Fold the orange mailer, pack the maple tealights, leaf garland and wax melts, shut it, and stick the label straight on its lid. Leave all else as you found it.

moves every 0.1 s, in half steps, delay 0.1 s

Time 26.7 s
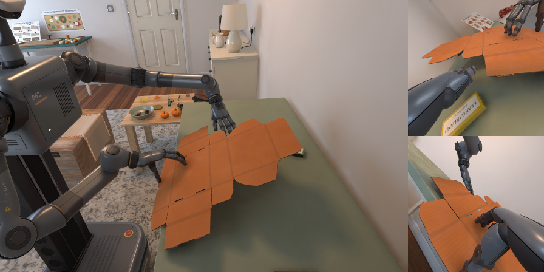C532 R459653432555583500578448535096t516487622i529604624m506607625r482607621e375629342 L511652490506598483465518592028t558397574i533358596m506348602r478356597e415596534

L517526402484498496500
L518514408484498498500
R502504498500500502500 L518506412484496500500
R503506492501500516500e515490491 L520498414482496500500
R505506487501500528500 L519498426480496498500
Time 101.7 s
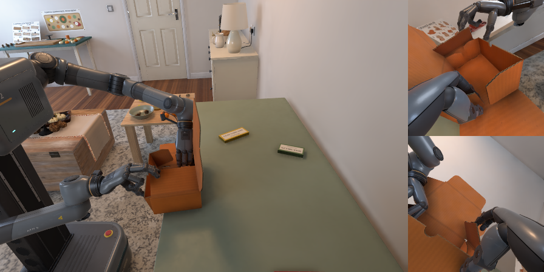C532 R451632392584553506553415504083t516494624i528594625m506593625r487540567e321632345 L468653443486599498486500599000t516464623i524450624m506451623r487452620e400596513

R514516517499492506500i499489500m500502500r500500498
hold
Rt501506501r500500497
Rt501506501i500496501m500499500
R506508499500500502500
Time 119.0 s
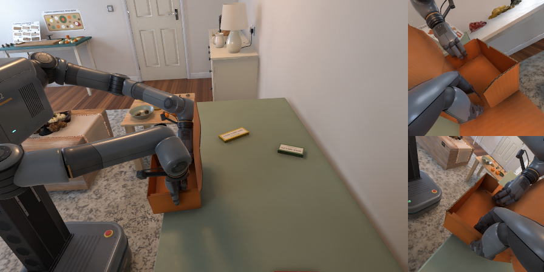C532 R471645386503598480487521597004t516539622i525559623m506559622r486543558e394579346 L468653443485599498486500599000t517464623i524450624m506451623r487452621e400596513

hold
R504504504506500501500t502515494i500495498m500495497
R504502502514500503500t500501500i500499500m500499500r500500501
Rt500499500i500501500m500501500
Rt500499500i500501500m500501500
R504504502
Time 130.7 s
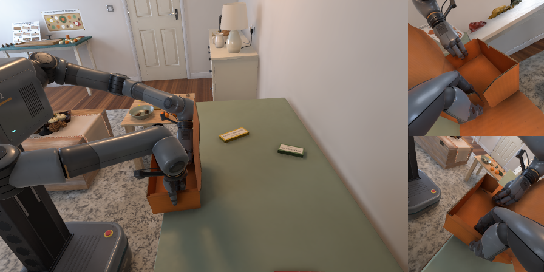C532 R469644387503598480489521597004t517538622i525558623m506558622r487542559e394578344 L468653443485599498486500599000t516464623i524450624m506451623r487452621e400596513

Ri499490496
hold
hold
R504506504506500503500t501515495i500495499m500495498
R504502502512500503500t500501500i500500501m500499500
R504502504510500501500t500499500i500501500m500501500
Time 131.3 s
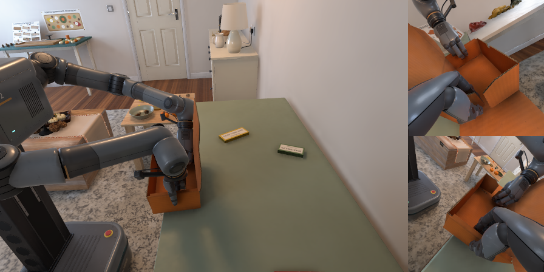C532 R469644387502598482489518598004t517538622i525558623m506558622r486543557e394579344 L468653443485599498486500599000t516464623i524450624m506451623r487452621e400596513

Rt500499500i500502500m500502500 L498530502
Rt500501499
Rt501505499m500501501r500498510
R506506499t502518494i500494498m500494498r500498508
Rt503530488i499488496m500489496r500499503
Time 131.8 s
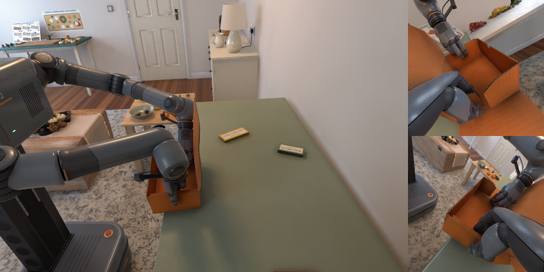C532 R469644387502599486489514598012t517533623i525561624m506561623r487542559e393579344 L468653443485599498486500599000t516464623i524450624m506451623r487452621e400596513

R504506502500500502500t504532485i499486495m500487494r500500497
Rr500500497
Rr500500497
Rr500501497
Rt504529486
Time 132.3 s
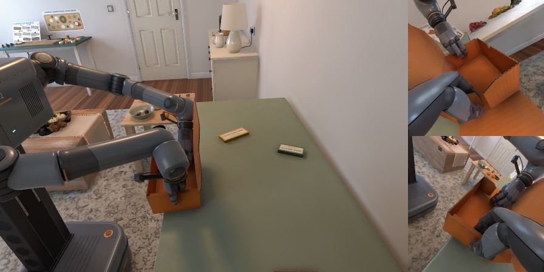C532 R469644387502599486489514598003t517537623i524557623m506557622r487541560e393579344 L468653443485599498486500599000t517464623i524450624m506451623r487452621e400596513

Rr500501498
hold
hold
R504518502502500502500t504526489i499490497m500491496r500501499
R504528502506500501500t503524490i499492497m500492497
R504538500506500501500t503522491m500493497
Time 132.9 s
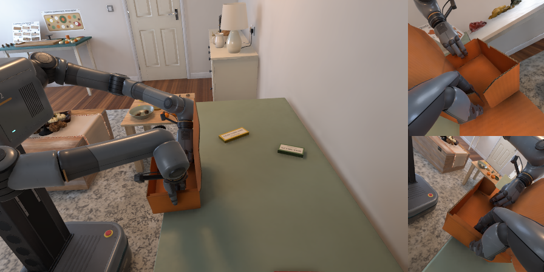C532 R469644387502599487489513599003t517537623i524557623m506557622r486542557e393579344 L468653443485599498486500599000t516464623i524450624m506451623r487452621e400596513

R504546498506500503500i499494498m500494498
R504544498t503521491m500495498
Rt503521492
Rt503521492i500495499m500496499
Rt503521492
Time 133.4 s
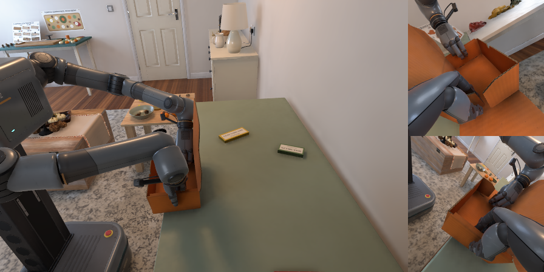C532 R470645387503600491488509599004t517536623i524556623m506556621r486543555e393581344 L468653443486599498486500599000t516464623i524450624m506450623r487452621e400596512

hold
Rt502520492i500496498
Rt502520493
hold
R504540496t502519493m500497499
R504546496t502517494i500498499m500498499
R504550496499502506500t502516495i500498500m500499500
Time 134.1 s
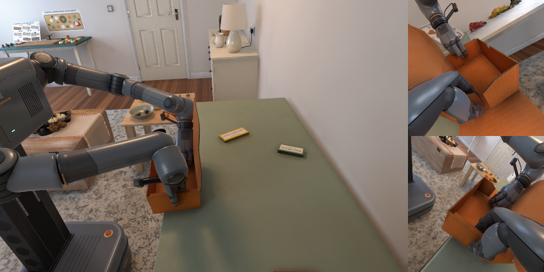C532 R470645387504600491488510599004t517535623i524556622m506556622r486543555e393581344 L468653443486599498486500599000t516464623i524450624m506450623r487452621e400596512

R504550496t502515495i500499500
Rt501515495
hold
R503546494501502510500t501515495m500500501
hold
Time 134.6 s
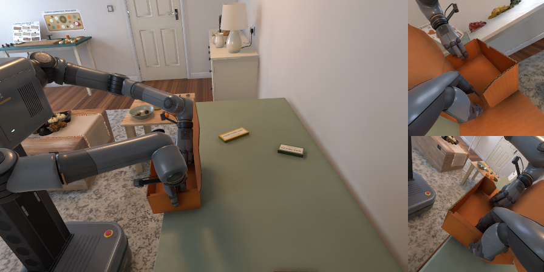C532 R470646387506599489488511599005t517534623i524556623m506556622r486543553e393581344 L468653443486599498486500599000t516464623i524450624m506450623r487452621e400596512

Rt501514496i500500501
Ri500500501m500500499
Ri500500499
Ri500499499
hold
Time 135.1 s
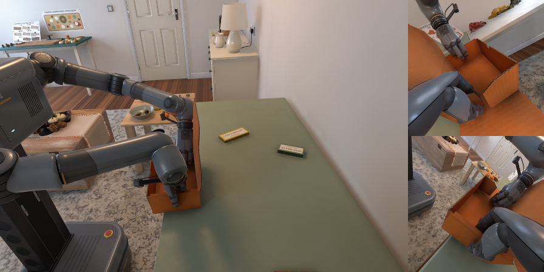C532 R470646388506599489488511599007t517534624i524557623m506556622r486542553e393581344 L468653443486599498486500599000t516464623i524450624m506450623r487452621e400596512

Ri500499500
hold
Rt501513496
Rt501512497i500501500m500501501
R501546494t501511497
hold
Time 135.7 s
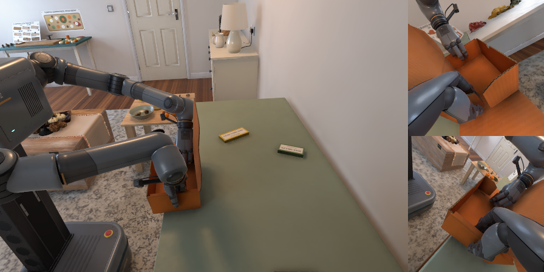C532 R470646388506599489488511599007t517533624i524557623m506557622r486542553e393581343 L468653443486599498486500599000t516464623i524450624m506450623r487452621e400596512

Rt501511497
hold
R503544492501502512500t501510497
Rm500501500
hold
R501544492i500501500
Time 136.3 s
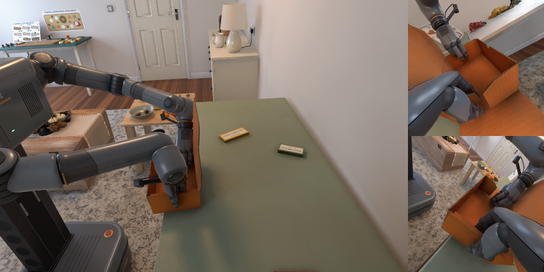C532 R470647388506599489488512599009t517532624i525558623m506558623r486542552e393581344 L468653443486599498486500599000t516464623i524450624m506450623r487452621e400596512

hold
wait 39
R501546490t501513497i500499500m500499500 L500526502
R503548488t501519494i500496499m500496498r500500505 L500520502
Rt502523492i500494498m500494497 Lt503477492i499512495
R501550488t502523492m500495498r500501504
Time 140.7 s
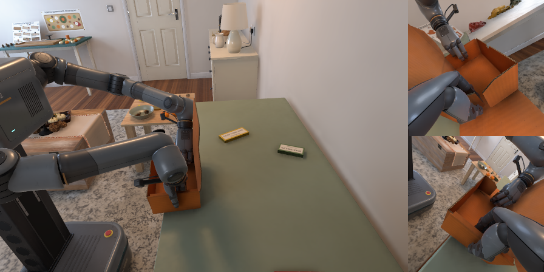C532 R470647388506599489488512599009t517532624i524557623m506557623r486542552e393582344 L468653443485599498486500599000t516464623i524450624m506450624r487451621e400596513

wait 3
R501552492t502519494i500498500m500499500
R501554494t501517495i500499500m500501500
Rt501515495i500501500
Rt501514496i500501500
Rt501513497i500501501m500501501
R499552492t501513497i500501501
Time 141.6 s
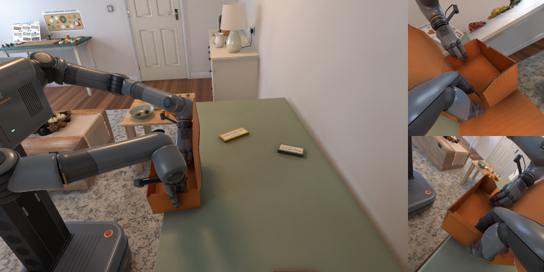C532 R470647388507599489488512599008t517532624i524556623m506556622r486542552e393582344 L468652443485599498486500599000t516463624i524449625m506450624r487451621e400596513

Rt501512497m500502501
Ri500501500
hold
hold
Lt503479491i499512495r500504498
hold
Rt500513497
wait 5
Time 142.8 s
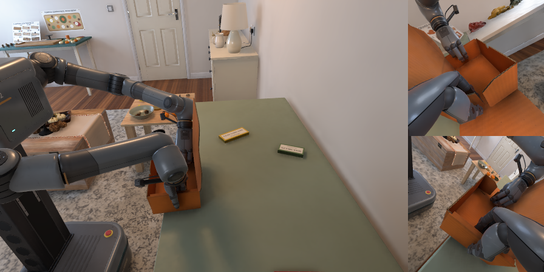C532 R470647388506599489488512599012t517530625i525558623m506558623r486542552e393582344 L468653443485599498486500599000t516464623i524450625m506450624r487451621e400596513

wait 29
R499530492t501512497i500501500r500501505
R499514492507502511500t500509498i500502501m500502501r500500505
R499498492511502511500t500503499i500503501m500503501r500498512
R501488492511502509500t500501499i500503501m500504501 L502520500
R501494494i500502500
Ri500501500r500500505
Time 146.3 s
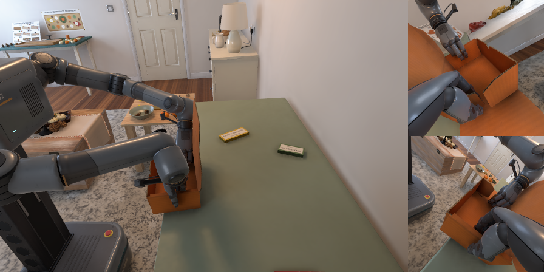C532 R470644387503600493488507599015t516531624i525562625m506562624r487540561e392581343 L468653443485599498486500599000t517464623i524450625m506450624r487451621e400596514

Rt501501499r500500505
R504508500t501500500r500500505
Ri500499500m500499500r500500506
Rt500504500r500501503
Rt500505500r500501501
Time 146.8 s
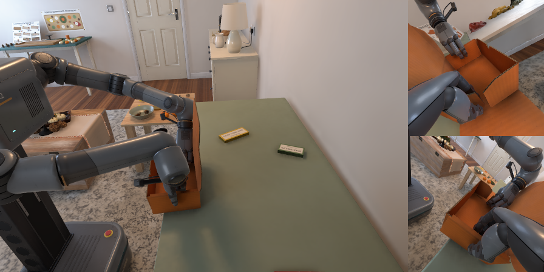C532 R470643387502600495488506599016t517531624i525564625m506563625r487540566e392581343 L468653443485599498486500599000t517464623i524450625m506450624r487451621e400596513

Rt500503500
Rt501511497i499492498m500493498r500500499
Rt502523491i499486496m500488495r500500497
Rt504532485i499483493m500484492
Ri499487495m500488494r500500497
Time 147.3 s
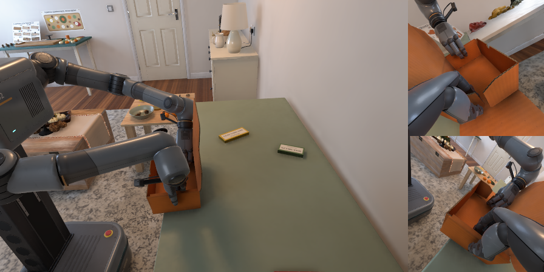C532 R470644387502600494488506599005t517536623i524557624m506557623r487541563e392581343 L468653443485599498486500599000t517464623i524450625m506450624r487451621e400596513

Rt505530485i499488495m500490495r500500497
Rm500490496
Rt505529486r500500497
R502508504502500502500m500489495
Ri499487495r500501497
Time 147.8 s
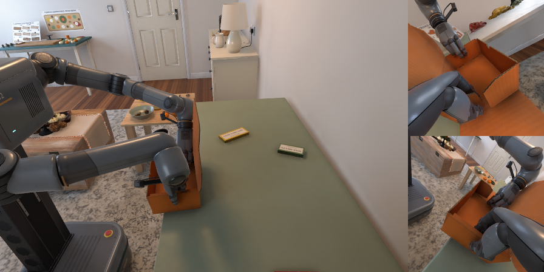C532 R470644387501600494488506599003t517537622i524557623m506557623r487541559e393581343 L468653443485599497486500599000t517464623i524450625m506450624r487451621e400596514

hold
hold
R502522502t504524490i499490497m500492497r500501499
R502536502t503520492i499492497m500494498e502500504
R502548502t503517494i500494498m500496499
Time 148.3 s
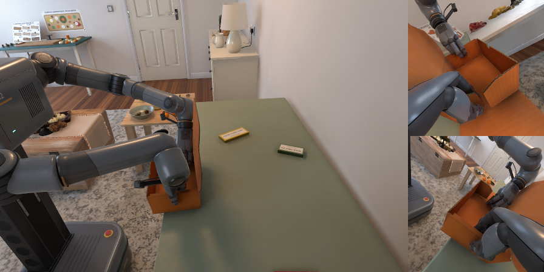C532 R470644387501600495489505599003t517537622i524557624m506557623r487542557e393582344 L468653443485599497486500599000t517464623i524450625m506450624r487451621e400596513

R500558500t502515495
R500554498t502514496i500496499
R500552496t501514495m500498499
Rt501514495i500498499
Rt501514496m500499500
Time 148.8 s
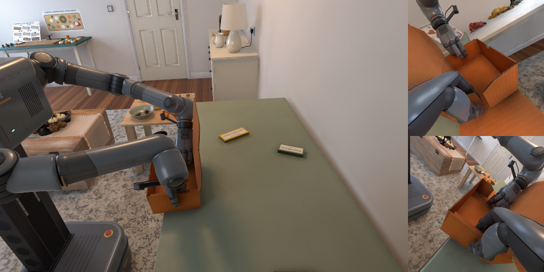C532 R470646387504600495488505599005t517534624i524555623m506555622r486542553e393582344 L468653443485599498486500599000t516464623i524450625m506450624r487451621e400596513

Rt501514496
Rt501513496i500499500
hold
hold
R499552492495502511500m500500499
R499554492491502509500t501512497
